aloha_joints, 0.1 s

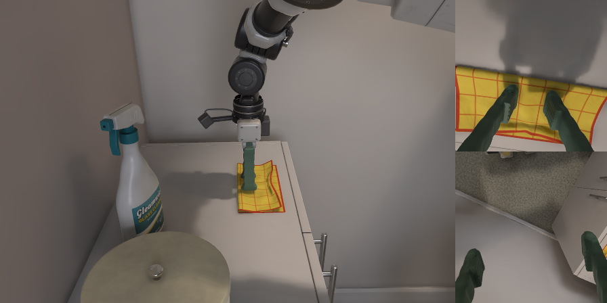R joints 163 -4 -91 93 -84 41 -171, 431 51 1172, 0 0 -100, 0 100 0, 124. L joints -44 144 44 78 -54 19 9, 646 422 823, 0 0 -100, 82 -57 0, 34. Torso joints 393. Camera 40 877 1298, 74 -49 -47, -56 -82 -3
[-0.774, 2.516, 0.761, 1.361, -0.950, 0.324, 0.148, 0.27, 2.842, -0.067, -1.585, 1.617, -1.458, 0.713, -2.992, 1.00, 0.393]

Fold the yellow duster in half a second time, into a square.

[-0.799, 2.521, 0.759, 1.347, -0.929, 0.314, 0.150, 0.27, 2.842, -0.068, -1.587, 1.614, -1.458, 0.714, -2.995, 1.00, 0.393]
